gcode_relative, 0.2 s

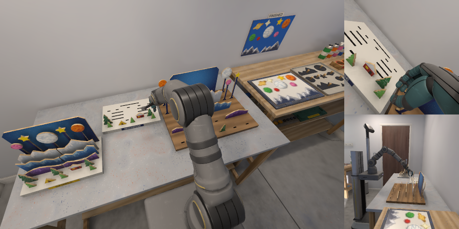R 610 48 130, 3 0 -100, 100 3 3, 17, tips 13 25 104, 17 54 105, 4 54 105. Base. Head -18 49. Camera 14 135 760, 62 -20 -75, -31 -95 0

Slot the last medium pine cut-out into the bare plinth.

G91 G1 X-23.2 Y-42.2 Z5.7 A0.0 B0.0 C0.0 S16.9
